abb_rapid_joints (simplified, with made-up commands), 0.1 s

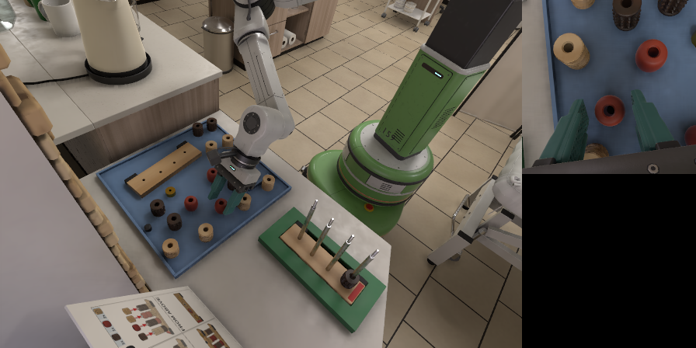R joints 38 73 -129 108 23 -55 -94, 843 128 762, 48 14 -87, 28 -96 0, 48. Torso joints 432. Base. Camera 1004 497 1366, -38 -52 -77, -88 47 11
MoveAbsJ [38.1,72.5,-128.7,107.7,23.4,-54.5,-93.6], v10, fine, tool0;
g_MoveTo 48.3;
Set_torso [431.8];
Set_base [0.0,0.0,0.0];

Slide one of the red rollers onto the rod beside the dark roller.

MoveAbsJ [38.0,71.6,-129.1,106.6,22.5,-53.9,-93.5], v100, fine, tool0;
Set_base [0.2,0.1,0.0];
